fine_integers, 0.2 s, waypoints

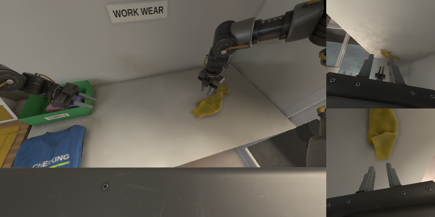R 546 -242 214, 4 -10 -99, -74 -67 4, 28. L 449 361 231, 0 -79 -61, 100 0 0, 34. Base. Head 0 56. Camera 121 1 669, 56 0 -83, 0 -100 0
54606,-24243,21432,27997,-12415,1209,2800,44943,36078,23119,16778,16748,-8190,3429,0,0,0,-12,9766

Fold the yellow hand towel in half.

54390,-23586,18567,28845,-10137,867,2800,44966,36014,23162,16780,16748,-8192,3429,0,0,2,-4,9763
